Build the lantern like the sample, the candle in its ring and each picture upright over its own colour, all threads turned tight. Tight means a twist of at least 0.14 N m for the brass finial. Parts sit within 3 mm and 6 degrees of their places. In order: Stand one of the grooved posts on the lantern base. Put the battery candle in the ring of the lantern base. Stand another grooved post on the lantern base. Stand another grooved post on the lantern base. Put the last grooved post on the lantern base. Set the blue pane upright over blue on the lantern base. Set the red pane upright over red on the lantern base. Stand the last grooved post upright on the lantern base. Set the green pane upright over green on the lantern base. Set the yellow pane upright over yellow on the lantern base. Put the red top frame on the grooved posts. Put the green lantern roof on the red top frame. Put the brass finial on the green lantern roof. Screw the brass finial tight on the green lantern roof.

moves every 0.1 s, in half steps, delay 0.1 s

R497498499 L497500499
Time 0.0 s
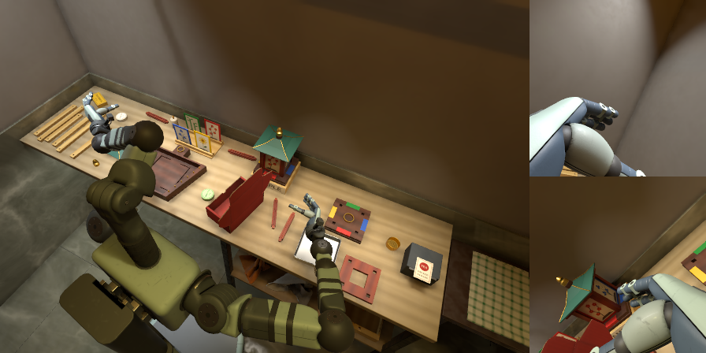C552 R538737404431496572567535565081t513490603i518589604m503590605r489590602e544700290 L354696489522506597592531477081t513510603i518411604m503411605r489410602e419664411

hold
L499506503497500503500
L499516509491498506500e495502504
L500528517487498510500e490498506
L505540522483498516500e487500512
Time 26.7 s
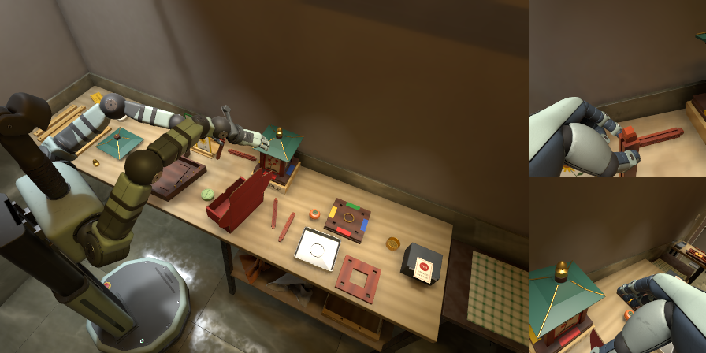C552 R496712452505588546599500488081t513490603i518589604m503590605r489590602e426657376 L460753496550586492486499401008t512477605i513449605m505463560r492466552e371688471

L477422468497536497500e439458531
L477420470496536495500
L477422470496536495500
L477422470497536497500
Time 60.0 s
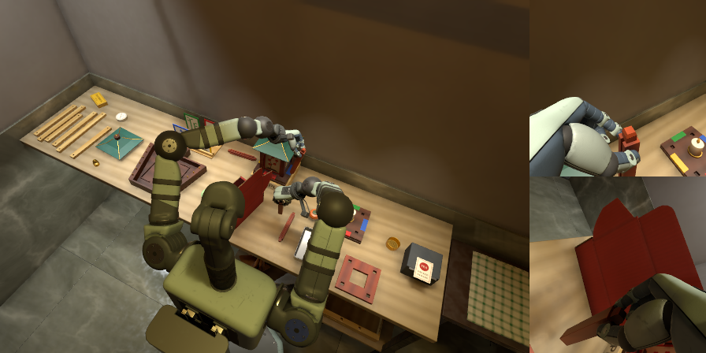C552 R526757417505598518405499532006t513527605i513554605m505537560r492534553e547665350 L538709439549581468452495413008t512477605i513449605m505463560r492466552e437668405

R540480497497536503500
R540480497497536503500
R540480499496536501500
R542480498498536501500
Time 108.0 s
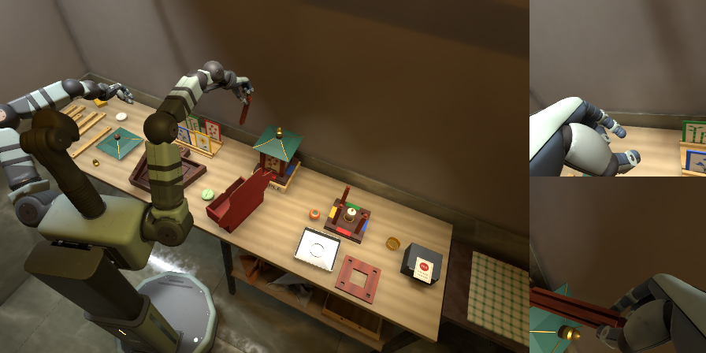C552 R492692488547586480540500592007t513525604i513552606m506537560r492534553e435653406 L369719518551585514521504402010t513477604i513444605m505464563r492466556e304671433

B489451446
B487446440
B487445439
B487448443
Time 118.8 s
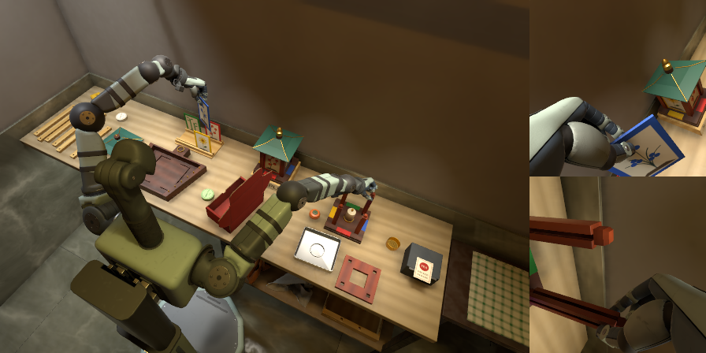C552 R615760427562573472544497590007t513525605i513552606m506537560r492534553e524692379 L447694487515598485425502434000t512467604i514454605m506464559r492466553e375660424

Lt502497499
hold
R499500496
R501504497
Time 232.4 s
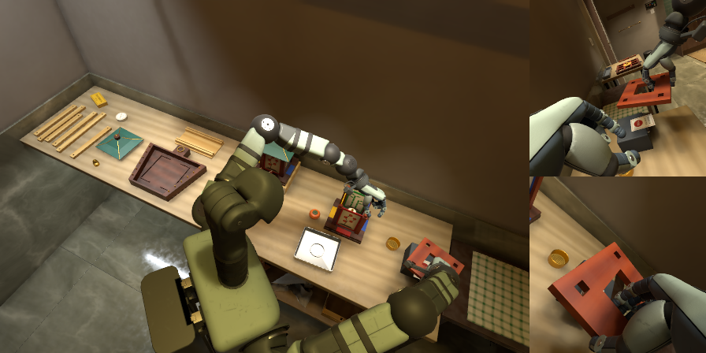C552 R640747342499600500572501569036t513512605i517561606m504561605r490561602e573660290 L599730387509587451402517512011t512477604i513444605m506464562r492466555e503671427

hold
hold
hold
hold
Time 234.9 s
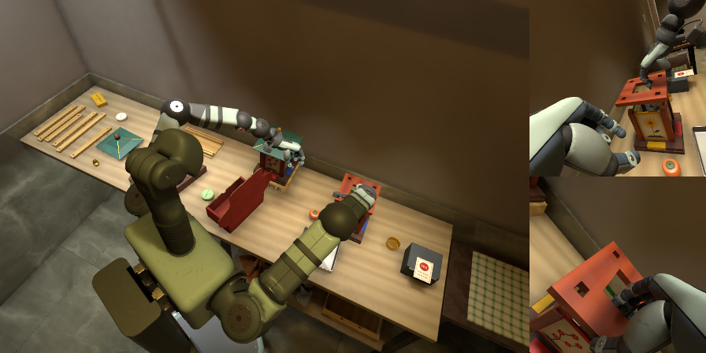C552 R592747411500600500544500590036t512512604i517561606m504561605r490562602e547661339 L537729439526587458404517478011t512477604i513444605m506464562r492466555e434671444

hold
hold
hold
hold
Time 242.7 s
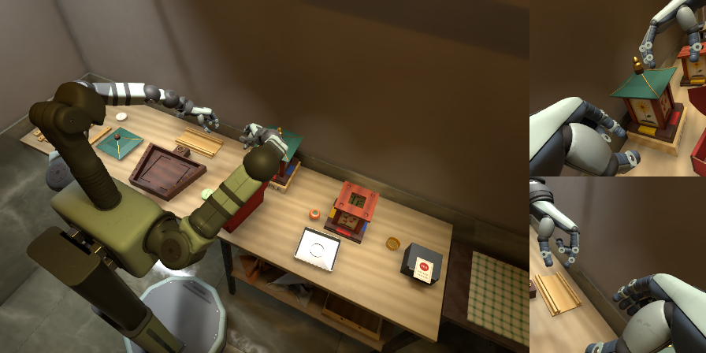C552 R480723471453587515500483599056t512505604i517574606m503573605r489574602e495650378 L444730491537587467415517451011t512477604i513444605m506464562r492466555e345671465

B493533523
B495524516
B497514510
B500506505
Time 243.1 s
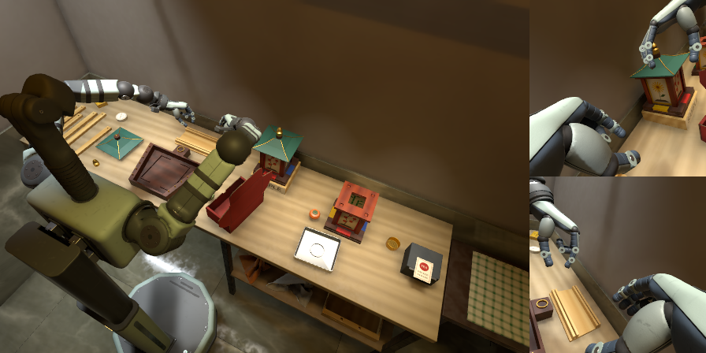C552 R463723479452587512495483598056t512505604i517574606m503573605r489574602e483651388 L426729497539587469417517446011t512477604i513444605m506464562r492466555e328670466

B502507505
B503516510
B504527517
B506536524
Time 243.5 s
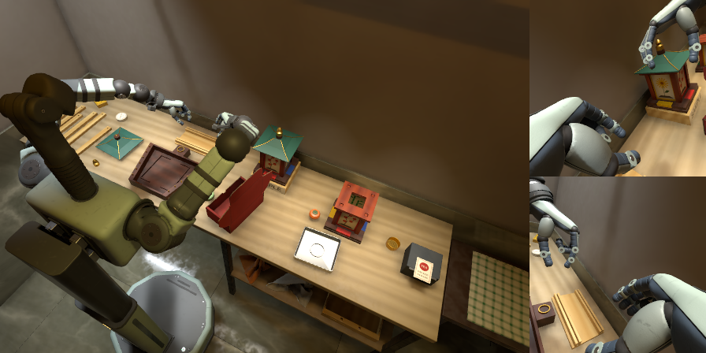C552 R459723483451586512493483598056t512505604i517574606m503573605r489574602e480651392 L422729500538587470418517445011t512477604i513444605m506464562r492466555e323671467

B507544530
B507551535
B508555537
B509557539
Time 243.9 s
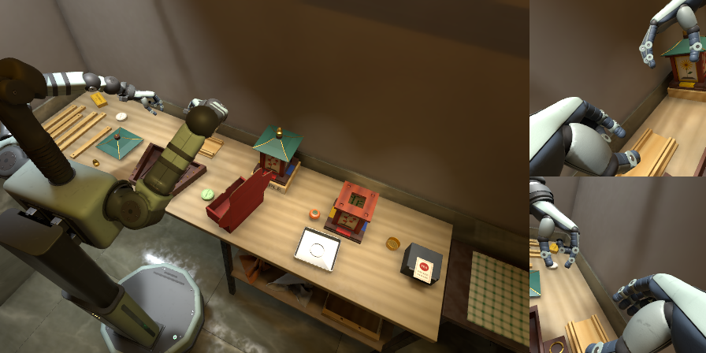C552 R427723503451587507483483597056t512505604i517574606m503573605r489574602e460650411 L388730516542587474425517437011t512477604i513444605m506464562r492466555e297671472

B508558540
B508558540
B508556538
B508551535
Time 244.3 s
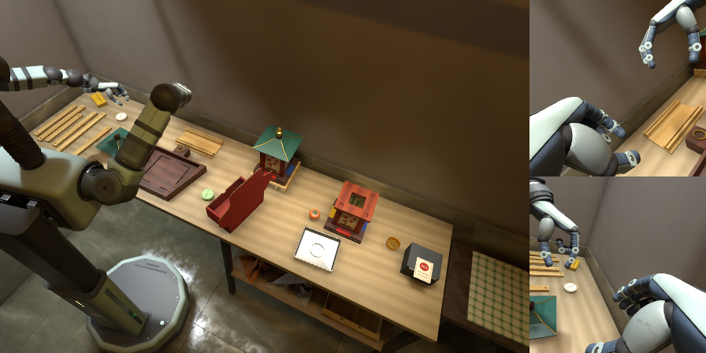C552 R387723522450587501471483594056t512505604i517574606m503573605r489574602e431650435 L347730530545587479433517428011t512477604i513444605m506464562r492466555e262670476

B507545530
B506537525
B504528520
B503519513
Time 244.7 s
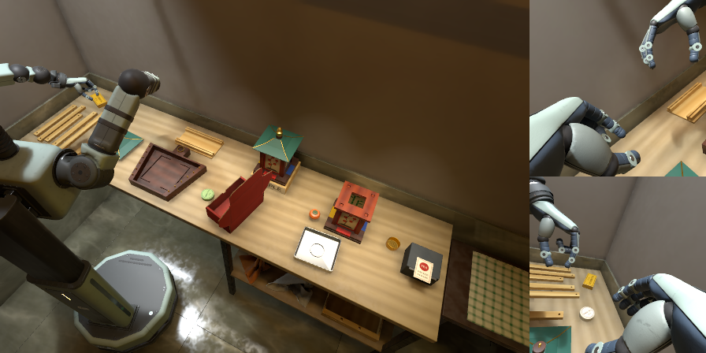C552 R354723533451587496462483591056t512505604i517574606m503573605r489574602e403650453 L312730538547587483440517422011t512477604i513444605m506464562r492466555e231670475

B501509506
hold
hold
hold
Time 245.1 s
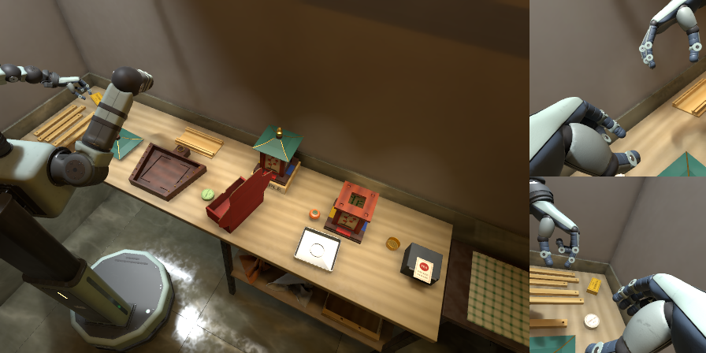C552 R351723534450587495462483591056t512505604i517574606m503573605r489574602e400651455 L309729538547587484441517421011t512477604i513444605m506464562r492466555e227670475

hold
hold
hold
hold
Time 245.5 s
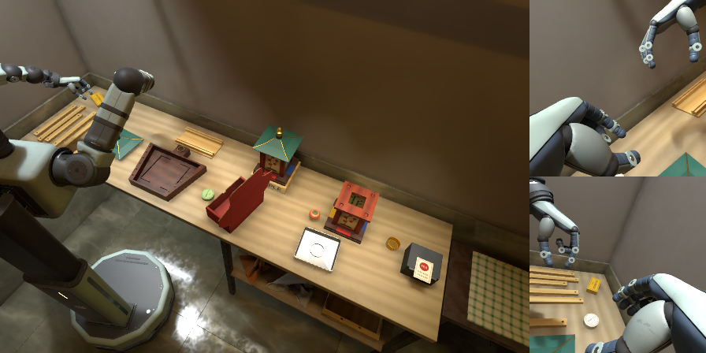C552 R351723534450587495462483591056t512505604i517574606m503573605r489574602e400651455 L310730538547587484441517421011t512477604i513444605m506464562r492466555e227671475

hold
hold
hold
Lt500502501i500497501m499500502
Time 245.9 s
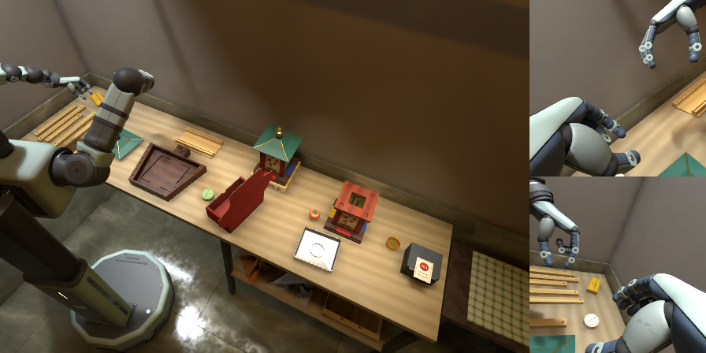C552 R351723534450587495462483591056t512505604i517574606m503573605r489574602e400651455 L310730538547587484441517421011t512477604i513444605m506464562r492466555e227671475

Lt500510502i501488502m499498513
Lt500522501i503478501m498488530
Lt500529499i506472499m499462540
Lt500525497i505479498m500450530
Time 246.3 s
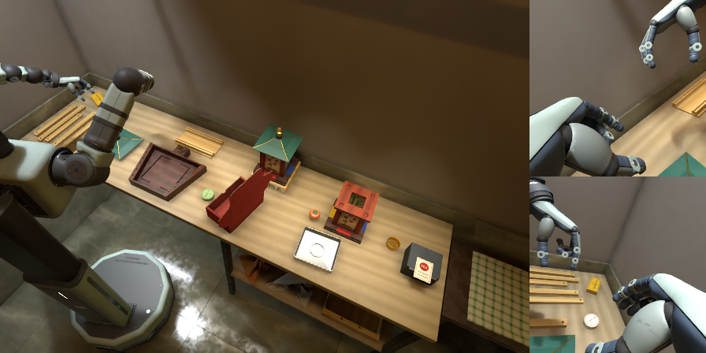C552 R351723534450587495462483591056t512505604i517574606m503573605r489574602e400651455 L310730538547587484441517421034t512490606i514429607m504460583r492466555e227671475

Li505487497m501461513
Lm502477501
hold
hold
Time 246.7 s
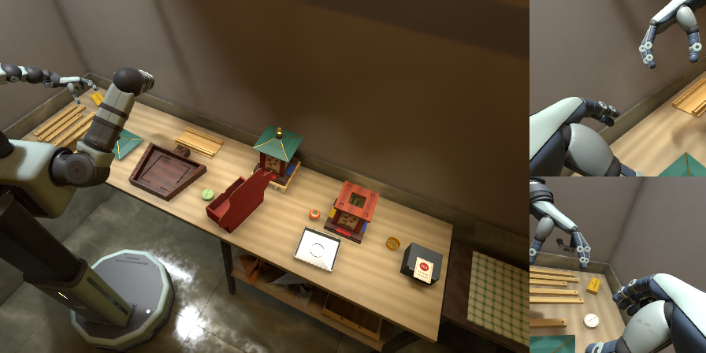C552 R351723534450587495462483591056t512505604i517574606m503573605r489574602e400651455 L310730538547587484441517421081t512510603i520411604m505413605r492466555e227671475

Lm500498500
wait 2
L504510494501500502500t500493501i500507501m500503500
L510524492500498504500t500490501i500510501m500507500
L518546486499496509500t500487501i500513501m500510500
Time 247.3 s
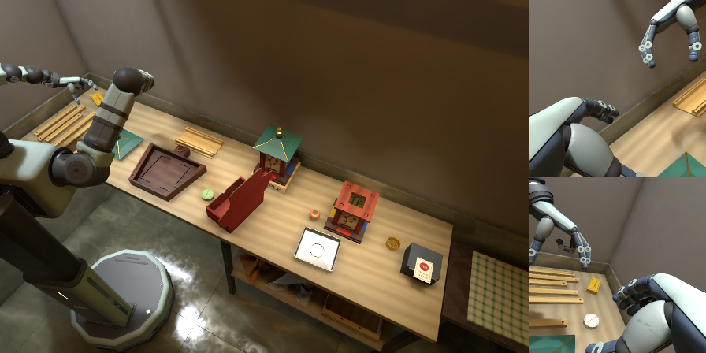C552 R351723534450587495462483591056t512505604i517574606m503573605r489574602e400651455 L310730538546587484441517421081t512509603i520412604m505411605r492466555e228671475

L525566481499494513500t500488500i500511500m500511500
L530578479498492516500t500490500i500506500m500511500
L534584478500492517500t500495500i500506500m500510500
L533586476500494517500t500496500m500505500
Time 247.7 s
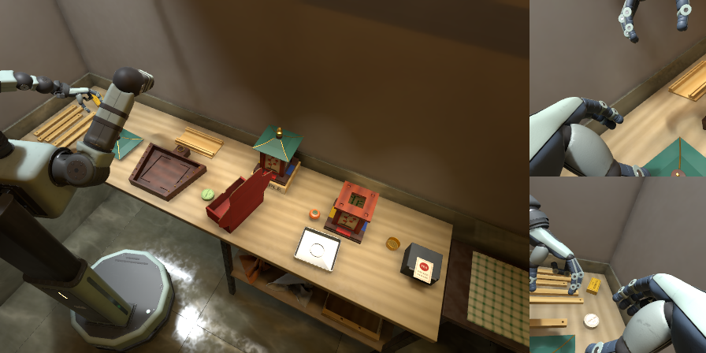C552 R351723534450587495462483591056t512505604i517574606m503573605r489574602e400651455 L315744535539591485443511418057t512495604i520426605m505423605r492466555e233673479

L532584477499494518500t500497500i500502500m500500501
L528580478499492518500t500495500i500501500m500499500r500500499e553536524
L527572481500492515500t500499500i500501500m500502500r501500500
L520552485499496509500r500500501
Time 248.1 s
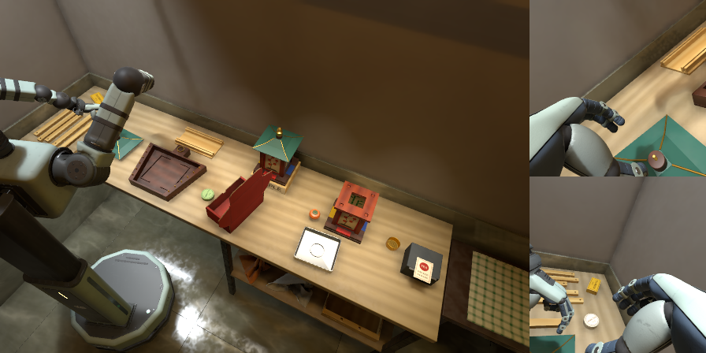C552 R351723534450587495462483591056t512505604i517574606m503573605r489574602e400650455 L322766530526596486447502415049t512490604i520429605m505427605r492466555e247681485

L511532489500498506500t500502500r500500501
L504514494
hold
hold
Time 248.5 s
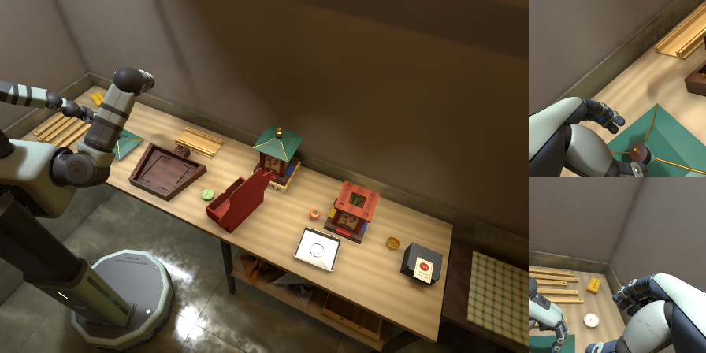C552 R351723534450587495462483591056t512505604i517574606m503573605r489574602e400650455 L324772528522597486448500414048t512491604i520430605m505430605r492466556e250683486

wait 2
L497498499
hold
L497498499
hold
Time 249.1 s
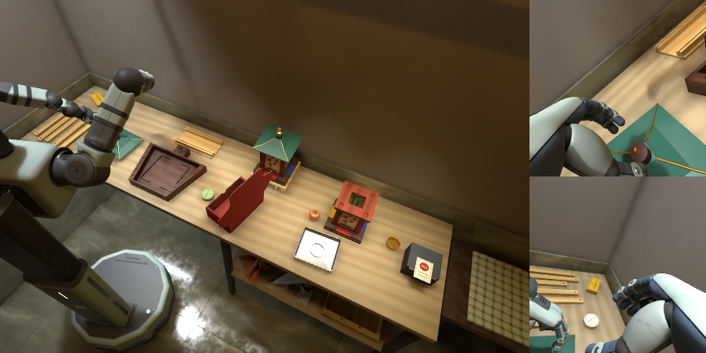C552 R351723534450587495462483591056t512505604i517574606m503573605r489574602e400650455 L324772528522597487448500414048t512491604i520430605m505430605r492466556e250683486

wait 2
Ri500501500m500501500
Rt500497500i501504500m500503500r500495499
Rt500491500i502509500m501508501r500480493
Rt500487500i502511500m502513501r501464474
Rt500488499i502511499m502513500r502467461
Rr502480462
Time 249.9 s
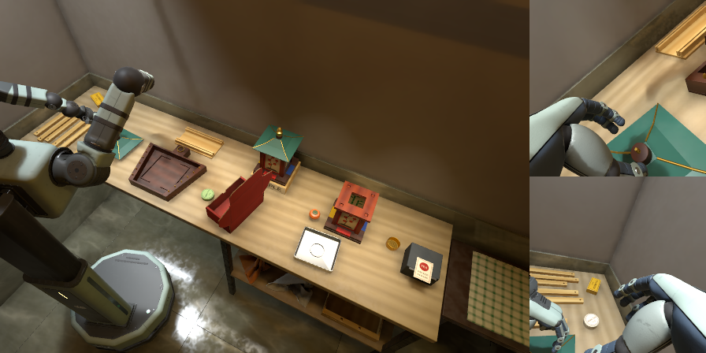C552 R351723534450587495462483591077t512495604i519584606m505583606r490545587e400650455 L324772529522597487448500414048t512491604i520430605m505430605r492466556e250683486

hold
Rm500502500
Rr500500497
L499502498
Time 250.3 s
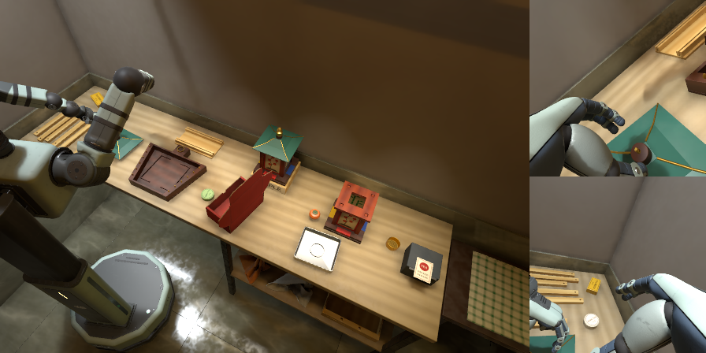C552 R351723534450587495462483591081t512490603i520587605m505589605r492534557e400650455 L324772529522597487448500414048t512491604i520430605m505430605r492466556e250683486

L501510502
L502522506
L503534507
L503540507
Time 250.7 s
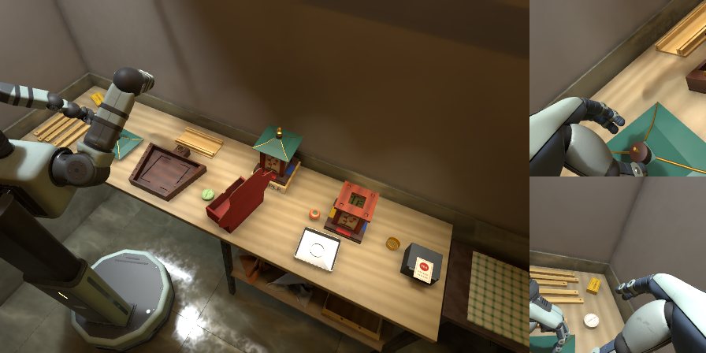C552 R351723534450587495462483591081t512490603i520587605m505590605r492534556e400650455 L324775529522597487448500414048t512491604i520430605m505430605r492466556e251685487

L501536504
L500530500
L499530498
L499522496
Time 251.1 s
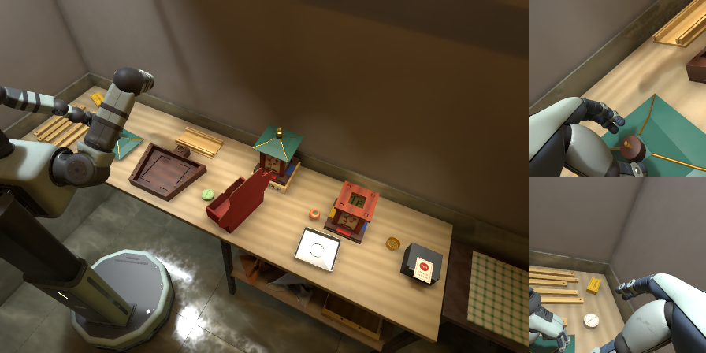C552 R351723534450587495462483591081t512490603i520587605m505590605r492534556e400650455 L325783531522597486448500414048t512491604i520430605m505430605r492466556e254691487

hold
L499500498
Lt500498500i500502500m500502500
Lt500495500i500505500m500505500
Li500505500
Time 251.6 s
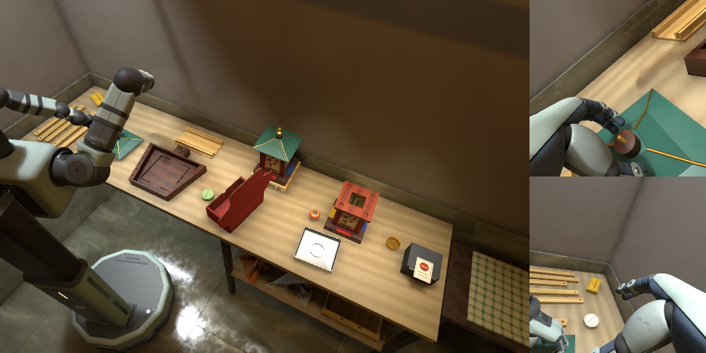C552 R351723534450587495462483591081t512490603i520587605m505590605r492534556e400650455 L325786531522597487448500414047t512490604i520431605m505431605r492466556e255693488

Lt500495500i500505500m500505500
Lt500496500i500505500m500505500
Lt500496500i500505500m500505500
Lt500496500i500505500m500505500
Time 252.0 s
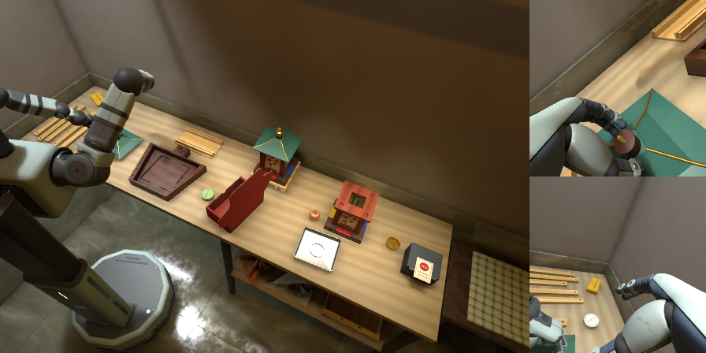C552 R351723534450587495462483591081t512490603i520587605m505590605r492534556e400650455 L325786531522597487448500414036t513485604i520436605m505436605r492466556e255693488

Lt500496500i500504500m500505500
Lt500496500i500504500m500505500
Lt500496500i500504500m500505500
Lt500496500i500505500m501500500
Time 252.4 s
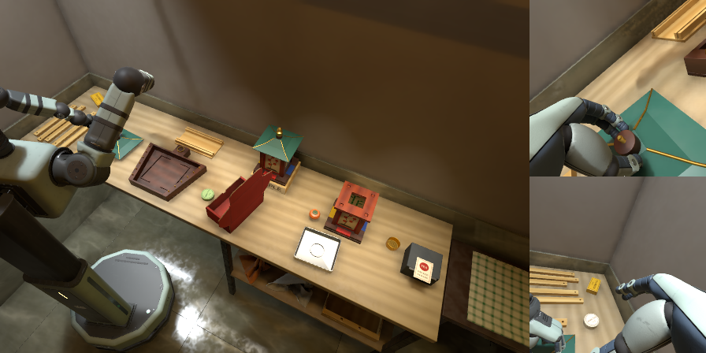C552 R351723534450587495462483591081t512490603i520587605m505590605r492534556e400650455 L325786531522597487448500414027t513481604i520442605m505442605r492466556e255693488

Lt500501500i500502500m500499500
Lt500495499m500503499r500500499
Lt501489498i499504499m500506498r500500497
Lt501491498i499503499m500505498
Lt501491498i499504499
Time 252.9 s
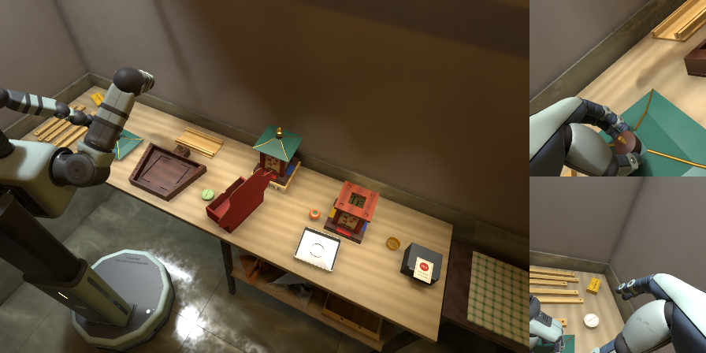C552 R351723534450587495462483591081t512490603i520587605m505590605r492534556e400650455 L325786531522597487448500414023t513479605i520444605m505444605r492466555e255693488

Lm500505499r500500498
Lr500500498
Lr500500498
L499496498r500500498
L499488498
L499474498t500490498r500500498
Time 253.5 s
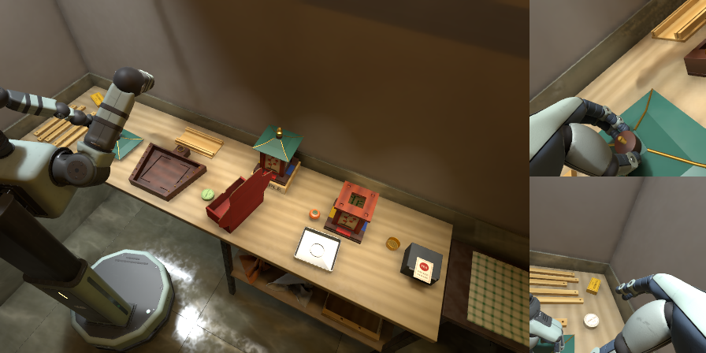C552 R351723534450587495462483591081t512490603i520587605m505590605r492534556e400651455 L325786531522597486448500414022t513479604i520444605m506444606r492466551e255693488

L500448500t501489497i499505498m499505497r500499498
L502424499499498498500t501487496i499506498m499506497
L504406499499494498500m499507497r500499498e484446493
L504400500500490500500e487442490
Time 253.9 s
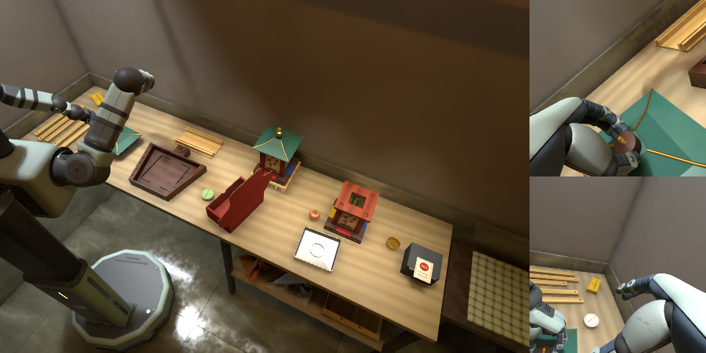C552 R351723534450587495462483591081t512490603i520587605m505590605r492534556e400650455 L325776531522596486449500414022t513478604i520444605m505444605r492466549e253686487

L504396500500490500500r500499499e496440489
L504396500500492500500e497440486
L505396502500492500500
L504398500500490500500
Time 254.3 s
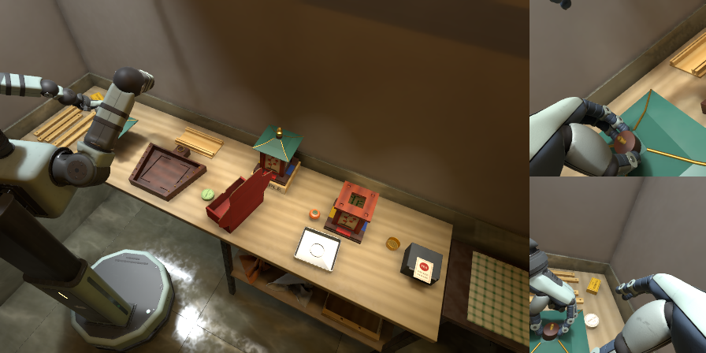C552 R351723534450587495462483591081t512490603i520587605m505590605r492534556e400650455 L326754532524596488455500411021t513478604i520444605m505444605r492465547e250672484

L506398500500490500500
L506400500500490500500
L504408500500490500500
L507416501500490500500
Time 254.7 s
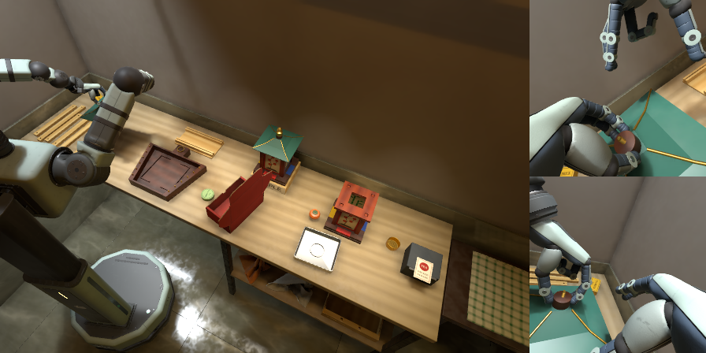C552 R351723534450587495462483591081t512490603i520587605m505590605r492534556e400650455 L327732532524597490462500407021t513478604i519444605m505444605r492464547e251659479

L508428503500484500500
L512440504500478500500
L516462507500472500500e540488497
R498498494t500501501i500498501m500498500 L517486506500470500500
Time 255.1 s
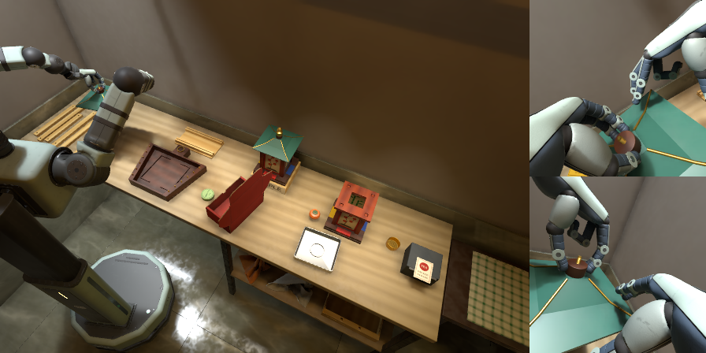C552 R351723534450587495462483591081t512490603i520587605m505590605r492534556e400650455 L329716534525597493474500403021t513478604i519444605m505444605r492464547e255650475

R490498487501500497500t500504501i500495500m500494500 L512498502500482500500t500488497m501506498
R479498474500498496500t500508501i500492500m500491500
R462498453501498493500t500511501i500490500m500489500 L497496497
R445498434502498488500t501510501i500490500m500489500
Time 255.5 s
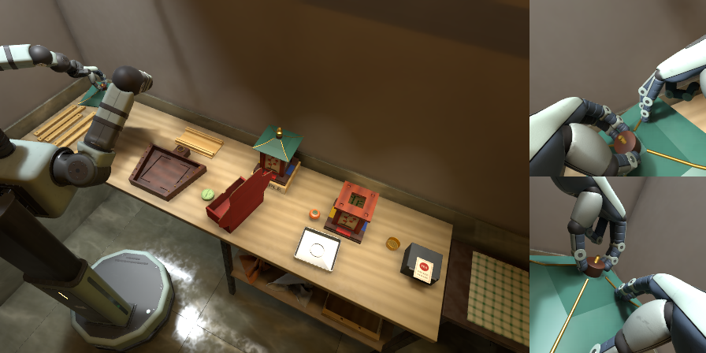C552 R349723531452587495461483591078t512493604i520582605m505585605r492534556e399648454 L333715535526597497488500401022t512478604i520444605m505444605r492464547e261650475

R436498422503496486500t501507500i500489500m500489500
R435498418503496486500t500504499i500495500m500489500
R435498418501496487500t500503498i500495500m500495500 Lt502490497i500503499m499507498
R436500420500496485500t500506499m500496500 L499502498t501495499i500503500r500499499
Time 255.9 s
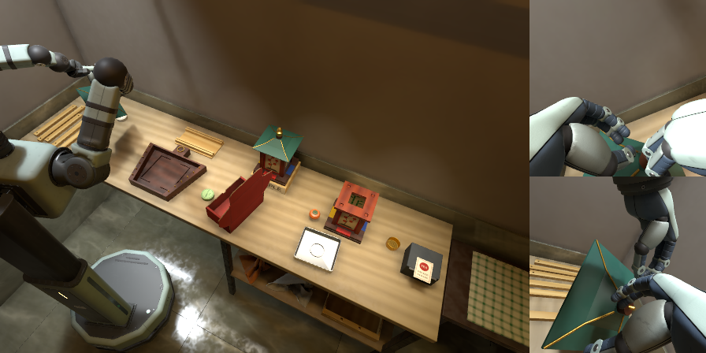C552 R337723516460592496458485589055t513504605i520571605m505572605r492534556e391638447 L332714535526596497488500401007t513469602i519449604m506449603r492464547e261650475

R440506427500496485500t500504500 Lt500509503i501496502m500497502r500502508
R443514433501496487500t500505500 Lt499507504i501498502m500499503
R449528443504496488500i500498500m500498500 Lt499504503i501500501m500501502
R465532462503498490500t499500500i501500500m500499500 Lt500498501i500503500
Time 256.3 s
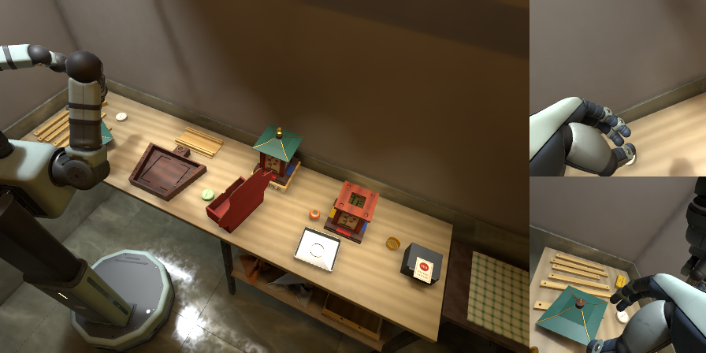C552 R323725499470595496454489588047t513508605i520568605m505568605r492534556e378630441 L332714535526597497488500401010t513471603i520448605m505449605r492466553e261650475

R485516484t500501500m500501500 Lt500495500i500504500m500505500
Rm500501500 Lt500495500i500504500m500505500
Lt500496500i500504500m500505500
Lt500496500i500504500m500504500
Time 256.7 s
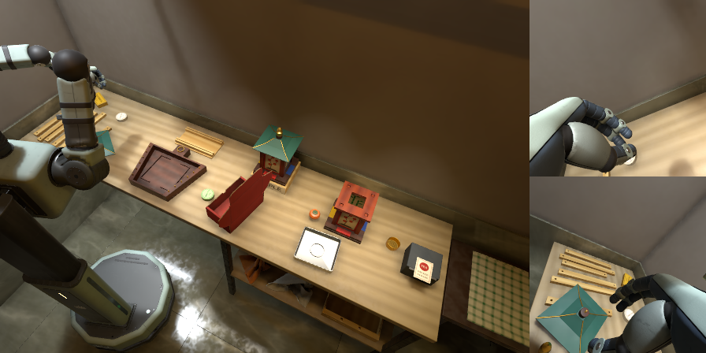C552 R319729495475597497452490587045t513510604i520568605m505568605r492534556e371629442 L332714535526596497488500401001t513467604i520452605m505455605r492466555e261650475

R500498496i499500500 Lt500496500i500504500
Lt500498500m500501500
Lt500493498i499503499m500504498
Lt501488495i499505498m500507496r500500498
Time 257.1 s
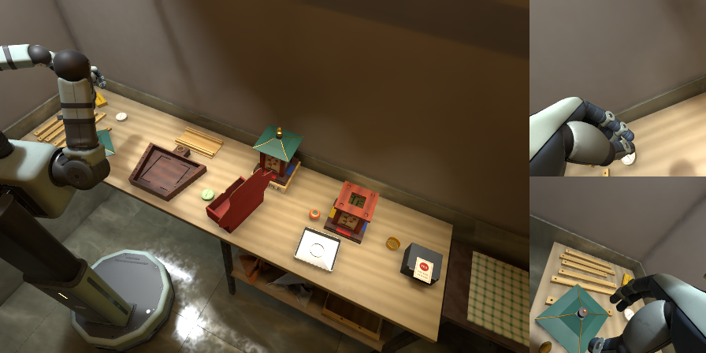C552 R319729495475597497452490587045t513510604i520568605m505568605r492534556e371629442 L332714535526597497488500401000t513465605i520456605m505457606r492466555e261650475

Lt501487495i498505498
Lt500496499i500501500m500502499r500500497
hold
Lr500500498
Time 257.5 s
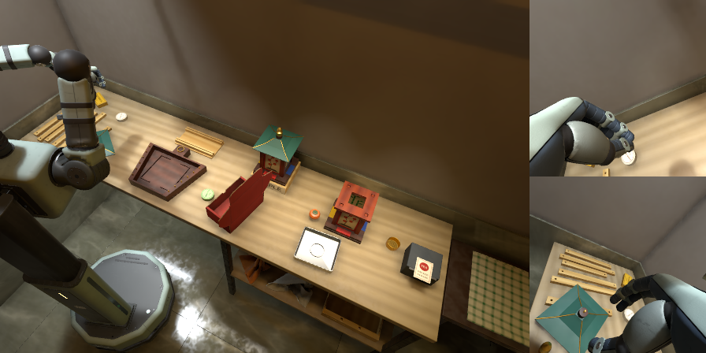C552 R319729495475597497452490587045t513510604i519568605m505568605r492534556e371629442 L332714535526597497488500401000t513463604i520456605m506458605r492466553e261650475

Lt500497498m499502499r500499498
hold
Li499502499r500499500
Lt500496499
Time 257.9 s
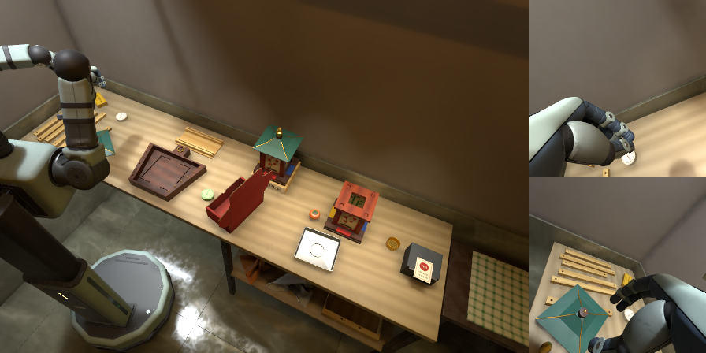C552 R319729495475597497452490587045t513510604i519568605m505568605r492534556e371629442 L332714535526597497488500401000t513464604i520456605m505458605r492466551e261650475

hold
hold
L493498494501502502500t500499500i500499500m500499500
L480498489501508502500t500511501i501488501m501487501r500501502
L458498480502516506500t500524501i502478501m501476501r500501504
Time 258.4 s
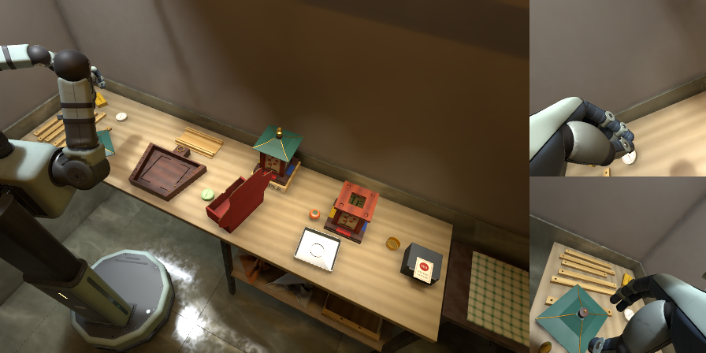C552 R319729495474597497452490587045t513510604i519568605m505568605r492534556e371629442 L331714535525597497486500401000t513464604i520455605m505457605r492465551e260650475

L433498473504524509500t499526500i501478500m500479500
L422504467504530509500i499484499m500483499
L421510465504530509500
L430524470504526509500
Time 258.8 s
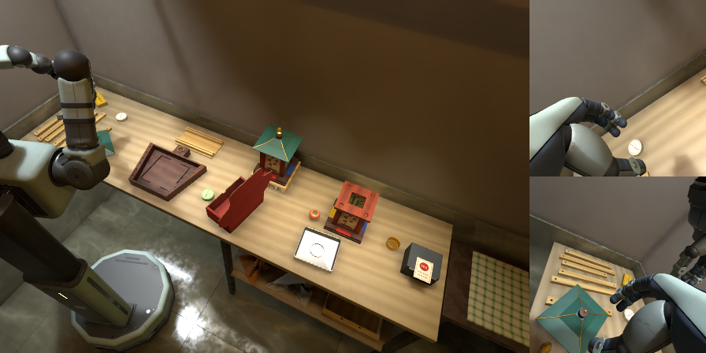C552 R319729495475597497452490587045t513510604i519568605m505568605r492534556e372629442 L316715529518598495468501405043t512489605i520433605m505434605r492466555e246648471

L445542475502522510500m500498500
L458562480501518508500
L471578486502512506500e468544513
L478590489501508504500
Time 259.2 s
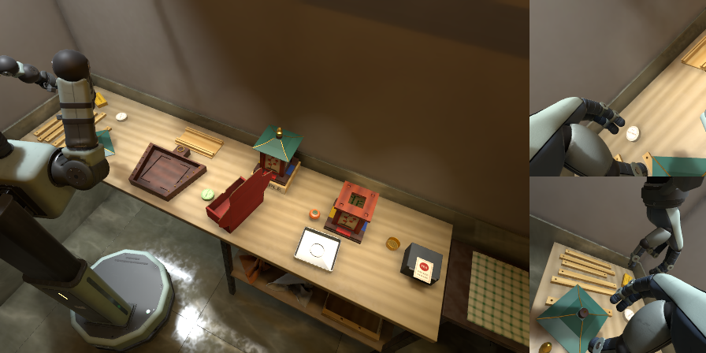C552 R319729495475597497452490587045t513510604i519568605m505568605r492534556e372629442 L304726524512599494453500412047t512491604i520431605m506431605r492466555e233652469

L483598490501508502500
L484602491501506502500
L484602491501506504500
L485600491501506504500
